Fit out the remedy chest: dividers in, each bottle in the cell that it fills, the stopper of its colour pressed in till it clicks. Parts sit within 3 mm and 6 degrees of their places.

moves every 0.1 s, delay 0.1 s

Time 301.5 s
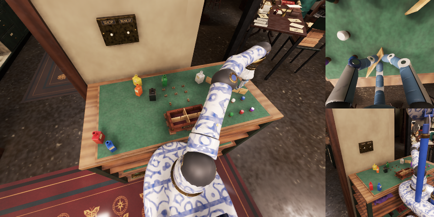C555 R621649399500600500534500594008t500488647i511506647m490506647e560589345 E485555

Rt500499499i495496499
Ri495496499
Rt500509496i491494494m511493494
Rt500528483i472483475m532482474
Rt500540467i460476449m543475448
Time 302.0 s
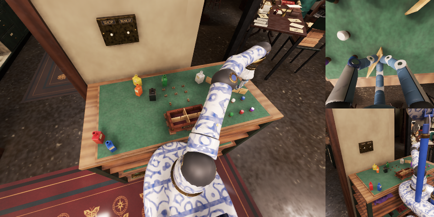C555 R621649399500600500534500594003t500487647i506504647m492505646e560589345 E485555

R500495500t500542461i458475439m543475439
R500485500
R498475499t500540463m542474440
R496470497500501500500t500539464e499489496
R492469495500502500500
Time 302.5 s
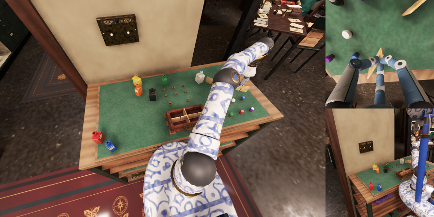C555 R621643399500600500534500594000t500491645i505504645m496504645e561587344 E485555

R487471493500503500500
R481473490500505500500
R475477487499507500500
R467481483499509499500
R458484478499513499500e443471495
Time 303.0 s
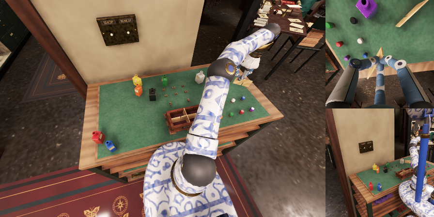C555 R612627394500600500542500591000t500491645i505504645m496504645e549575343 E485555

R450489474498516499500e438475491
R447494472498518499500e438477485
R446498471498518499500e440481481
R446500471498518500500e443486478
R446501472498518500500e446491476
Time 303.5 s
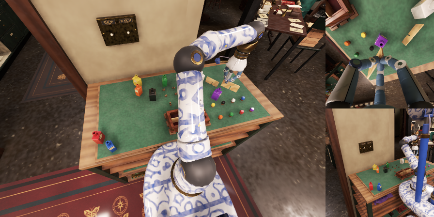C555 R586621380503600499566499575000t500491645i505504645m496504645e516561336 E485555

R446502472498518499500e448495474
R445502471497519500500e449499472
R446501471497519500500e452503471
R447502472498517500500e453507469
R446504472498516500500e455511467
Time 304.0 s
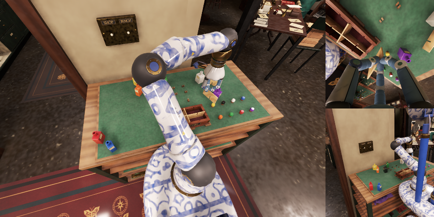C555 R556621364503600496588499547000t500491645i505504645m496504645e487559321 E485555

R449506473498513500500e459514467
R455508476498509500500e466514469
R462511480498506500500e472514473
R468515484499504500500e478514477
R477518489e484512483
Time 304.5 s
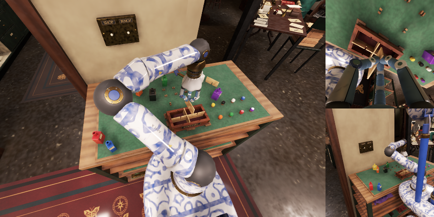C555 R530625351503600494596499527000t500491645i505504645m496504645e465566303 E485555

R488521494
R496517497499500501500
R498508499
R500502500
hold
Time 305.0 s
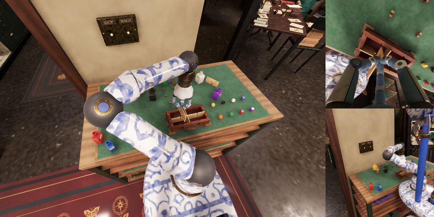C555 R523632347502600493597500526000t500491645i505504645m496504645e460570298 E485555

hold
hold
R498506500501502498500
R496510499502504496500
R497511499
R499510500
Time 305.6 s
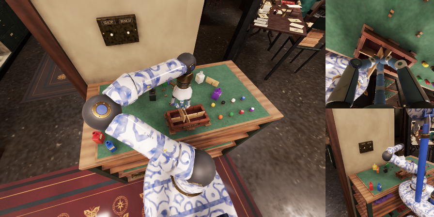C555 R523634347505600495597497523000t500491645i505504645m496504645e458573297 E485555

R501509500
R500507500
R500505501501500500500
R500504502502500500500
R500505500504500500500
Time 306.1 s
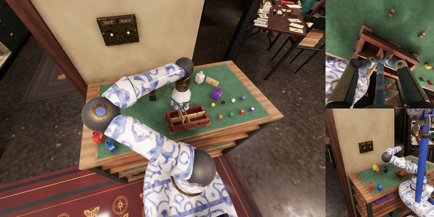C555 R522638347505600495597496523000t500491645i505504645m496504645e457574297 E485555

R501505498505500501500
R501506498504500501500
R501507499
R500505499
hold
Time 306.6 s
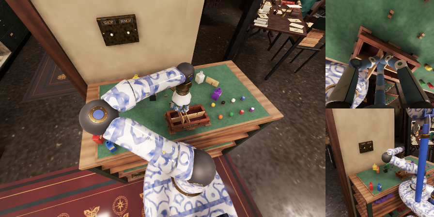C555 R523641347504600502597496522000t500491645i505504645m496504645e457574295 E485555

hold
hold
hold
R500505500e499503501
R500510500e498505502
